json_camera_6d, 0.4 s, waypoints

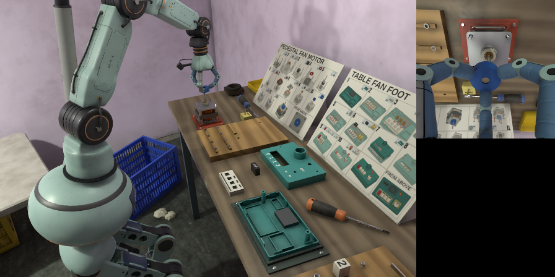R -14 -205 1317, 10 86 49, 23 -50 83, 34, tips 0 -25 132, 22 12 132, -21 13 132. Base. Camera 633, -9 -86 -50
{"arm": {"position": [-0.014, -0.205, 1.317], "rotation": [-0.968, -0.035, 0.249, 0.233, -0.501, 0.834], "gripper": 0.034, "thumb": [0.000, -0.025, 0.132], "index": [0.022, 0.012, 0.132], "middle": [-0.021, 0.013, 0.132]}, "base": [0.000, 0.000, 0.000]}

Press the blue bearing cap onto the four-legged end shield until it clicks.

{"arm": {"position": [-0.015, -0.191, 1.331], "rotation": [-0.968, -0.038, 0.246, 0.232, -0.505, 0.831], "gripper": 0.019, "thumb": [0.000, -0.017, 0.128], "index": [0.010, 0.006, 0.126], "middle": [-0.009, 0.005, 0.125]}, "base": [0.000, 0.000, 0.000]}
